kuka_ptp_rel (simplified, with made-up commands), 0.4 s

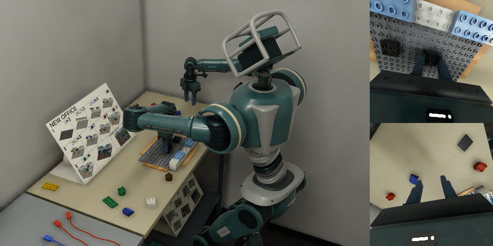R joints 84 30 -87 69 -95 88 -45, 573 -197 105, 0 -1 -100, -100 10 0, 46. L joints 89 31 -110 103 -96 70 94, 429 108 32, 1 0 -100, -35 94 0, 31. Torso joints 378. Base. Camera -675 1156 1103, 59 -62 -52, -72 -69 1

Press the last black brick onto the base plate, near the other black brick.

R: PTP_REL {A1 -0.01, A2 -0.06, A3 0.00, A4 -0.11, A5 0.01, A6 0.01, A7 -0.06}
L: PTP_REL {A1 -0.30, A2 -0.10, A3 -0.07, A4 -0.51, A5 -0.12, A6 -0.20, A7 -0.33}
L: GRIP(0.0)
